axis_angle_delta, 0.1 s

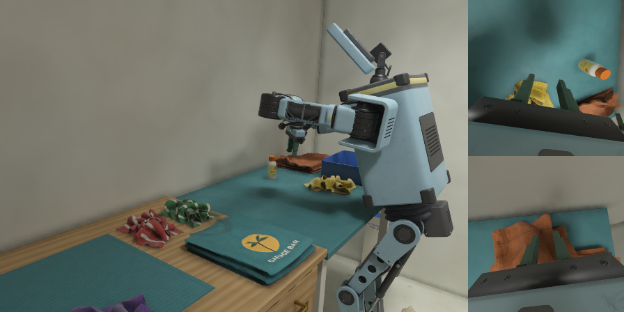R 710 -445 893, 53 0 -85, 11 -99 7, 28. L 444 5 995, 14 -5 -99, 80 -58 15, 46. Base. Camera -391 1504 1381, 60 -76 -24, -78 -62 2

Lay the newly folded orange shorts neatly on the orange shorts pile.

right position: 0.7 -0.2 -1.5; rotation: -0.28 -0.92 0.28 2.2
left position: 0.0 0.0 0.0
base: 0.0 0.0 0.0
